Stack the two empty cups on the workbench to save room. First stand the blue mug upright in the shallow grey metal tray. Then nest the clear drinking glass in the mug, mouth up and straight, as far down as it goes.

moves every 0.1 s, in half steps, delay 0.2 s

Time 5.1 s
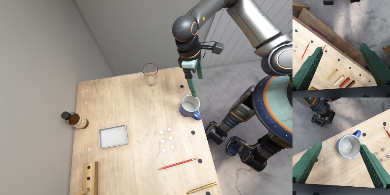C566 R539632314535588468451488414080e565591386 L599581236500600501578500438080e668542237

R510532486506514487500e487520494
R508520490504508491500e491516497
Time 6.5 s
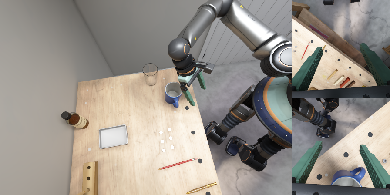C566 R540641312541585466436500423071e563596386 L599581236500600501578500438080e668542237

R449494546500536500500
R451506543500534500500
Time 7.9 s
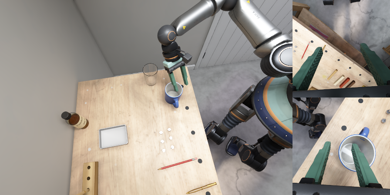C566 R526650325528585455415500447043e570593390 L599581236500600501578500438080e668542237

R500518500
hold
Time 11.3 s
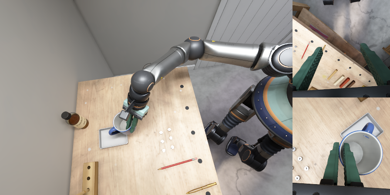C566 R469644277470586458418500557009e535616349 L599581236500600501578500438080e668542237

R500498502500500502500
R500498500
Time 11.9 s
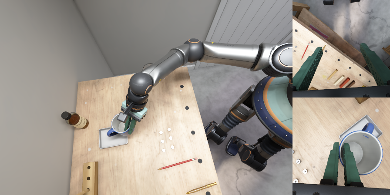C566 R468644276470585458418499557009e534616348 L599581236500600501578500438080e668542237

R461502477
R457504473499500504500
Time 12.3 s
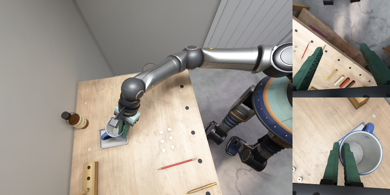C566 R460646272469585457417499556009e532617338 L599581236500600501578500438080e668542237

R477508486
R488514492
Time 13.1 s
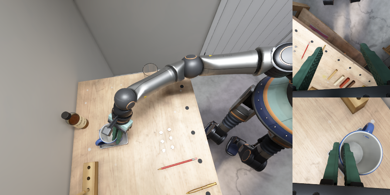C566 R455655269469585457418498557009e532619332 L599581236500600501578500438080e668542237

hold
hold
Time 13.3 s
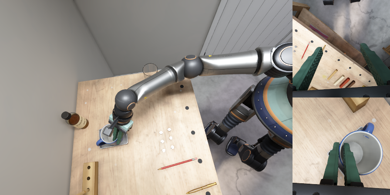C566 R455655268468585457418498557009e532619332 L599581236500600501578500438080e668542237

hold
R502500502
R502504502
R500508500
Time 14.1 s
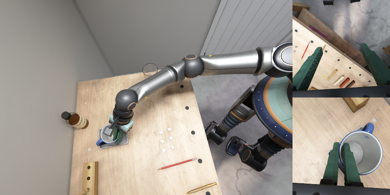C566 R455655269468585457418498557009e532619332 L599581236500600501578500438080e668542237

hold
hold
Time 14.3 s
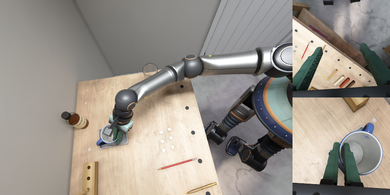C566 R455655269468585457418498557009e532619332 L599581236500600501578500438080e668542237

R500500500500500500521
hold
hold
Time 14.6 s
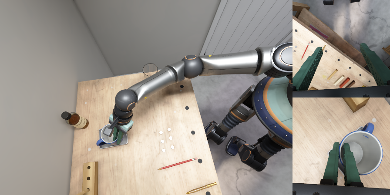C566 R455655269469585457418498557012e532619332 L599581236500600501578500438080e668542237

hold
hold
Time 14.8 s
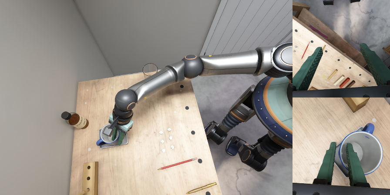C566 R455655268469585457418498557030e532619332 L599581236500600501578500438080e668542237

R500486500
R500466502
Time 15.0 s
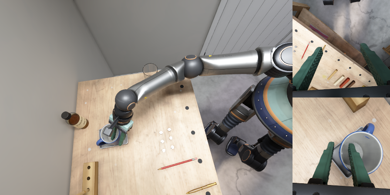C566 R455655268468585457418498557030e532619332 L599581236500600501578500438080e668542237

R501448506
R504438511500500500510
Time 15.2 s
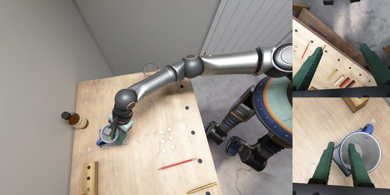C566 R455652268469585457418498557030e532618332 L599581236500600501578500438080e668542237

R515436536
R528440564498500500524
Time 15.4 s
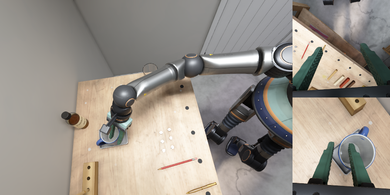C566 R455645270469585457418498557030e531615332 L599581236500600501578500438080e668542237

R536454587496500501500
R540472594496500501521
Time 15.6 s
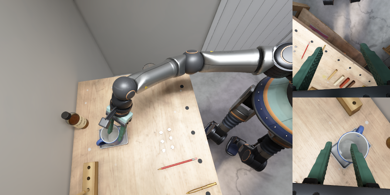C566 R459637278468584456418498557053e532614339 L599581236500600501578500438080e668542237

R542486598496500501500
R545494600496500499517
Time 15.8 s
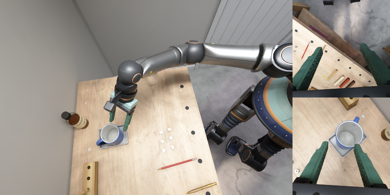C566 R462635286467583455418498557063e535613351 L599581236500600501578500438080e668542237

R547498601496500499500
R545502600496498499500
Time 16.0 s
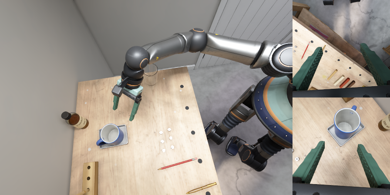C566 R467633297466582454418498557078e541609364 L599581236500600501578500438080e668542237

R545504600496498499500e582434583
R543506600496500499500
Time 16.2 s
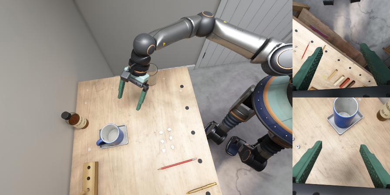C566 R472633307466582453418498557080e550600375 L599581236500600501578500438080e668542237

R543510600494500499500
R542514598496500501500
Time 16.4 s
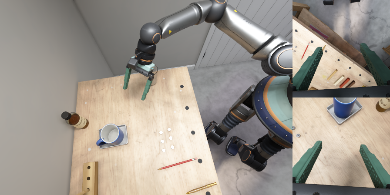C566 R478634321466581452418499557080e559594383 L599581236500600501578500438080e668542237

R542516594496500501500
R540518588
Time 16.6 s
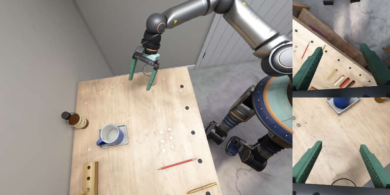C566 R481635329465580451418499557080e567592388 L599581236500600501578500438080e668542237

R531518572
R521514549500498500500e531514517
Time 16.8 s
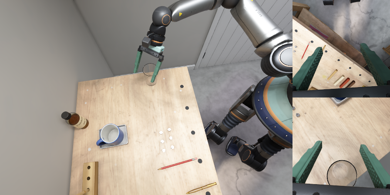C566 R486636339465579450418500557080e575591392 L599581236500600501578500438080e668542237

R511508526
R504504511500500498500
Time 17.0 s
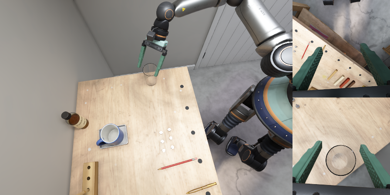C566 R488638345465579449418500557080e578593394 L599581236500600501578500438080e668542237

hold
hold
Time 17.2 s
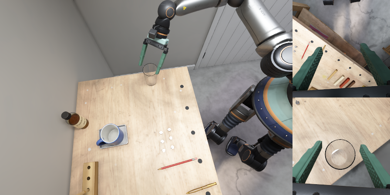C566 R489638346465579449418500557080e579593394 L599581236500600501578500438080e668541237

R500512502
R503524504
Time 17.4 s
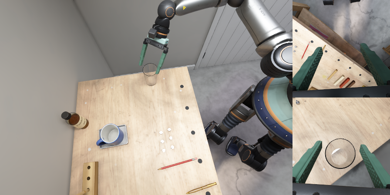C566 R489638346465579449418500557080e579593394 L599581236500600501578500438080e668541237

R502528502500500502500
R502528500
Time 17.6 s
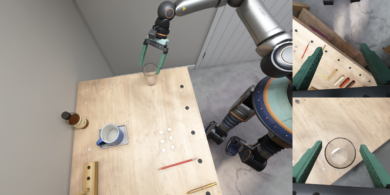C566 R489641346465579449418500557080e579594394 L599581236500600501578500438080e668541237

R500526500
R500522500
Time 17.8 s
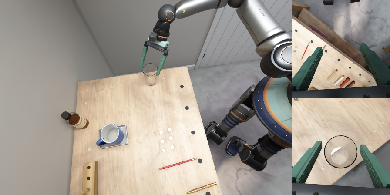C566 R489644346465579449418500557080e580595395 L599581236500600501578500438080e668541237

R500512500
hold
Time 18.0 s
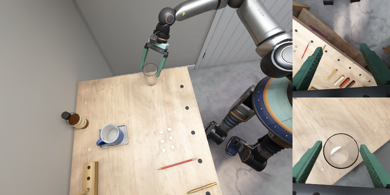C566 R489647347465579450418500557080e580595395 L599581236500600501578500438080e668541237

R500500500
R500500500500500500460
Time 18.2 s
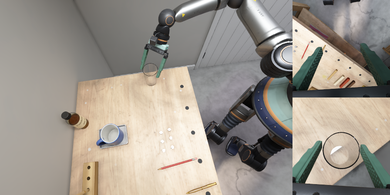C566 R489647347465579450418499557080e579595395 L599581236500600501578500438080e668541237

R500500500500500500460
R500500500500500500460
R500500500500500500490
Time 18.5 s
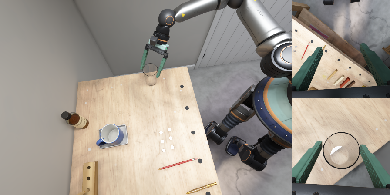C566 R489647347465579450418499557071e579595395 L599581236500600501578500438080e668541237

R500500500500500500490
R500500500500500500490
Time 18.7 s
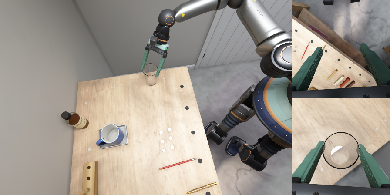C566 R489647347465579449418500557070e579595395 L599581236500600501578500438080e668541237

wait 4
R500480500
R498456498500502500500
R492428489500508500500
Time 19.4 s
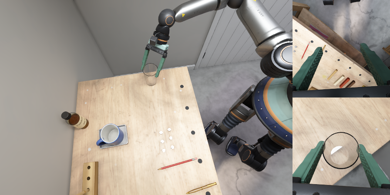C566 R489646346465579449418500557070e579595395 L599581236500600501578500438080e668542237

R484412477500512500500
R471414454500516500500
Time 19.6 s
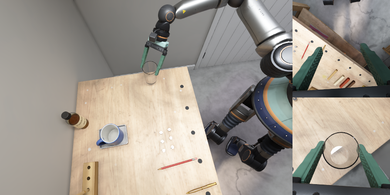C566 R489638346464579450419500559070e579592394 L599581236500600501578500438080e668542237

R462430436500518500500
R453450419500520500500
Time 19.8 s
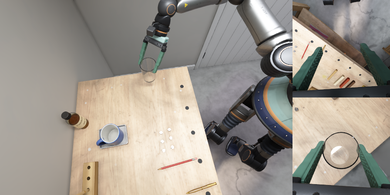C566 R486629341461579453422500563070e576588392 L599581236500600501578500438080e668541237

R447464412500520502500
R447474408500520502500
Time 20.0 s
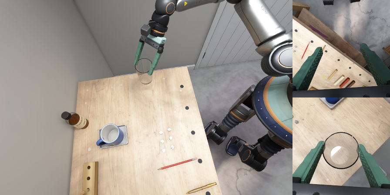C566 R481623332459580456427500569070e571585388 L599581236500600501578500438080e668541237

R449480412500520502500e428510448
R455486423498516502500e436520453
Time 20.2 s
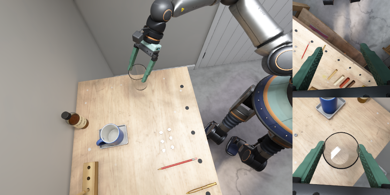C566 R475621322455580459432500574070e563584383 L599581236500600500578500438080e668541237

R465488439498512502500e450518458
R470488448498512502500e458512461
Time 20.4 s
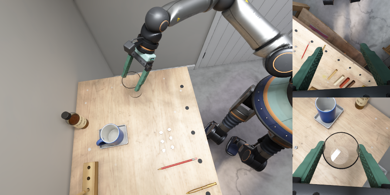C566 R470620314453580462437500578070e555586377 L599581235500600501578500438080e668542237

R471490450498512500500e466496457
R469494451498510500500e475470454
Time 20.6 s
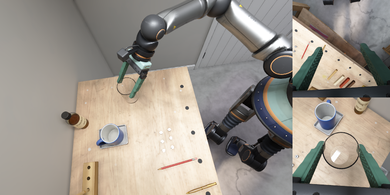C566 R467619308451580464441500581070e551588373 L599581236500600500578500438080e668541237

R471496450498510500500e486444448
R473496450500508502500e492440445
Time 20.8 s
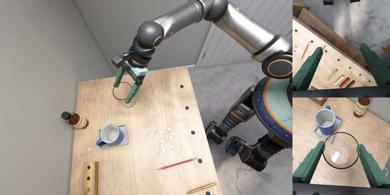C566 R463619303450580466444500583070e548585368 L599581236500600500578500438080e668541237

R475496452500506502500e490456445
R478496459e489474453
